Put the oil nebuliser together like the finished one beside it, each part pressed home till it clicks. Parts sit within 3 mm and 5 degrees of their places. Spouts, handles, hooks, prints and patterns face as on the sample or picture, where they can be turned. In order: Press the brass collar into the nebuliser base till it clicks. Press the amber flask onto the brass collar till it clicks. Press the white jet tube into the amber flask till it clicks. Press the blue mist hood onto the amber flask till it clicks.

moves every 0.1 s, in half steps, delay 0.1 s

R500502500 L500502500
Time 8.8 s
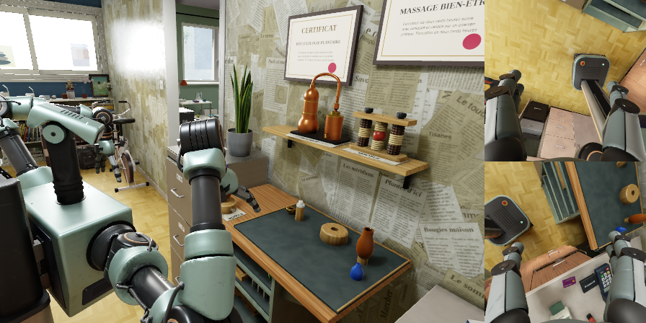C519 R494584395518590539591470527126t500425646i512574647m488574647e490589318 L369609515500600500578500438126t500575645i512426647m488426647e304541471

R500500500e500498500 L500500500
R499494499e499492499 L500494500
R499486499e500484500 L499486499e499486501
R497478500e501478501 L499480499e499478501
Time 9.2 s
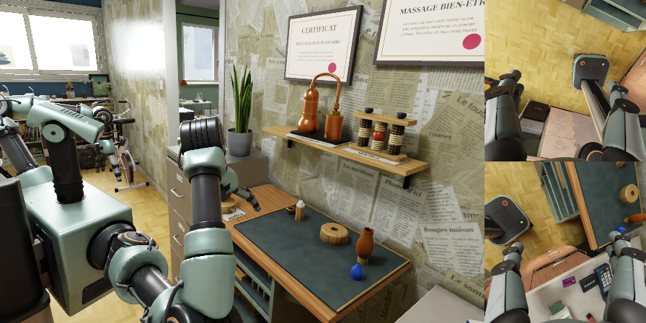C519 R494582395518590539591470528126t500425646i512574647m488574647e489587318 L369607515500600500578500438126t500575645i512426647m488426647e304539471

R499472501e501470501 L500474500e499472501
R500466500e501464501 L500466500e499464501
R500458500e489452494 L500458500e500460500
R497454500e472440485 L499454499e501456496
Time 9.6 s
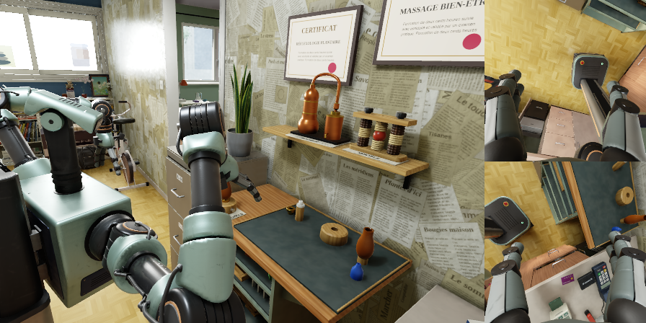C519 R495576395518590539591470528126t500425646i512574647m488574647e489581318 L369600515500600500578500438126t500575645i512426647m488426647e304533471

R497450500e463432482 L497450500e504454493
R500454500e485448493 L497456500e501458499
R500458500e496456499 L500460500e500458500
R501462501e500460500 L501462501e500458500
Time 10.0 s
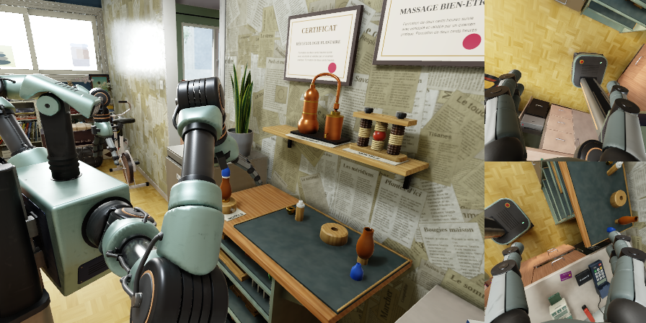C519 R494565395518590539591469528126t500425646i512574647m488574647e484568315 L369590515500600500578500438126t500575645i512426647m488426647e305524470

R500462500e499460499 L500462500e500460500
R499462499e504464501 L499462499e499460501
R497462500e503462500 L499462499e500460500
R499462501e506462503 L500462500e499460501
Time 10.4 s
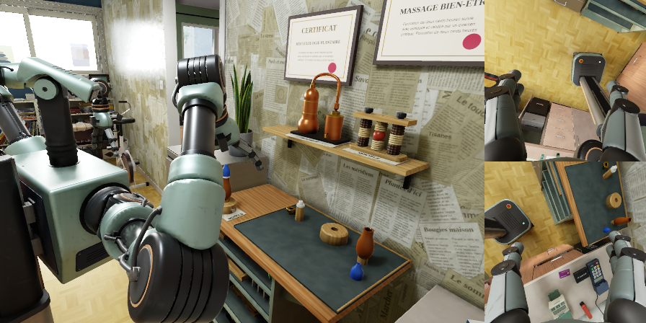C519 R494555395518590540591470528126t500425646i512574647m488574647e483557315 L369580515500600500578500438126t500575645i512426647m488426647e305512470

R500462500e504462501 L500462500e499460501
R500462500e504462501 L500462500e499460501
R499460499e494456497 L500460500e501460499
R499460499e494456497 L500460500e501460499
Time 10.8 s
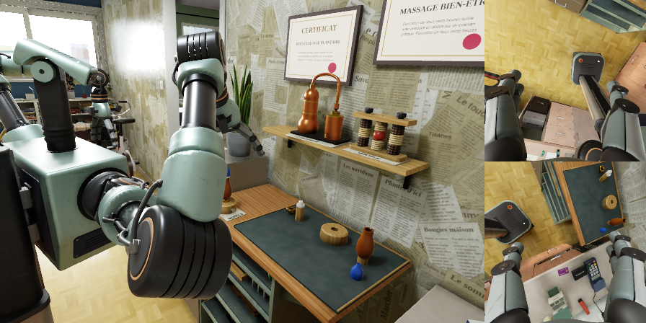C519 R494546395518590539591470528126t500425646i512574647m488574647e483548315 L369571515500600500578500438126t500575645i512426647m488426647e305503470

R499462499e500462500 L497464500e499462501
R500464500e504462501 L499464499e499462501
R499464501e504462501 L500464500e500460500
R499464501e506464503 L500464500e499460501
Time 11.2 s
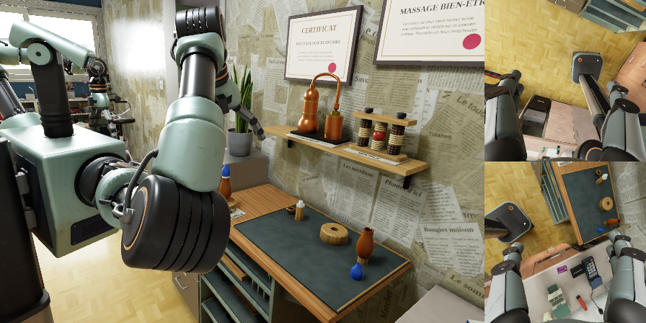C519 R494538395518590539591470528126t500425646i512574647m488574647e484542315 L369563515500600500578500438126t500575645i512426647m488426647e305497470

R500460500e500458500 L500460500e500458500
R500460500e500460500 L499462499e500460500
R499460499e499458499 L497460500e500460500
R499462499e503462500 L499462501e499462501
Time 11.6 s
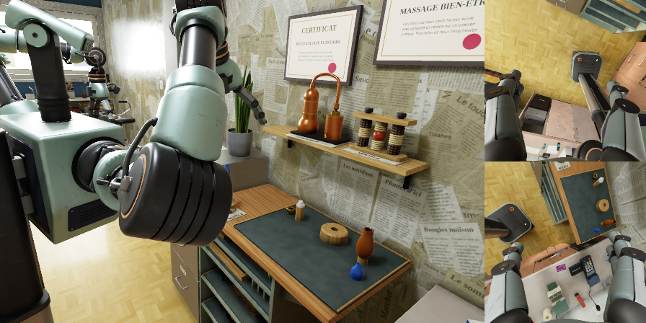C519 R494529395518590539591470528126t500425646i512574647m488574647e484533315 L369554515500600500578500438126t500575645i512426647m488426647e305488470

R500462500e500460500 L500462500e500460500
R499462501e496456499 L500462500e501460499
R497464500e504464501 L500464500e500460500
R499462499e503462500 L499462499e500460500
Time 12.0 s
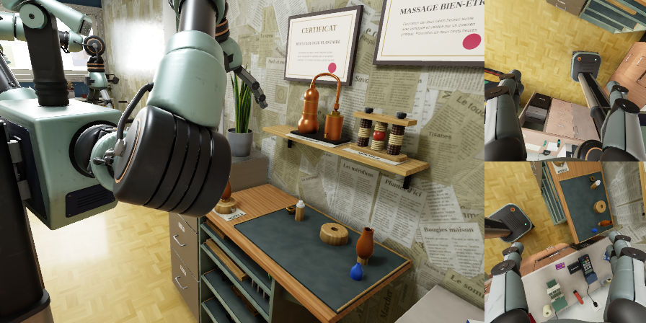C519 R494521395518590539591470528126t500425646i512574647m488574647e483524315 L369545516500600500578500438126t500575645i512426647m488426647e305479470

R500460500e501460501 L499462499e499460501
R500460500e497456500 L500460500e500458500
R500460500e500458500 L500460500e500458500
R499462499e504462501 L500462500e499460501
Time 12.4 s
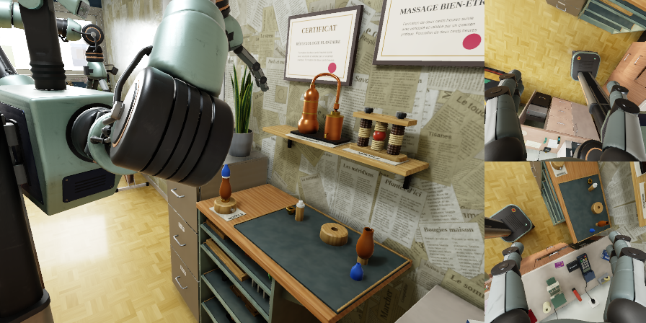C519 R494510395518590539591470528126t500425646i512574647m488574647e484513315 L369535515500600500578500438126t500575645i512426647m488426647e305468470

R499462499e504462501 L499462499e499460501
R499462501e504462501 L499462499e499460501
R499466501e520472509 L499466501e497462506
R500474500e544490522 L499474501e496466510
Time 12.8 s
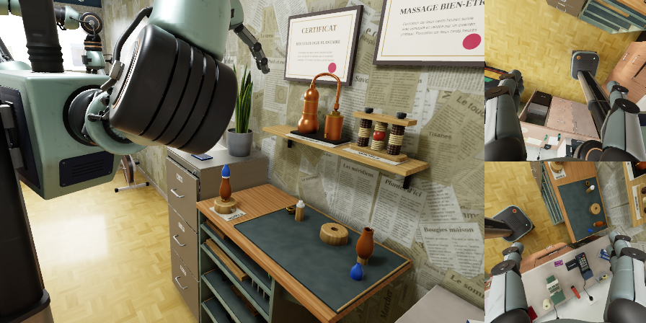C519 R494502395518590539591470528126t500425646i512574647m488574647e486505316 L369527515500600500578500438126t500575645i512426647m488426647e304459470

R500480500e529492516 L500482500e497474506
R500488500e507488504 L500488500e500484500
R499496499e496492499 L499494499
hold
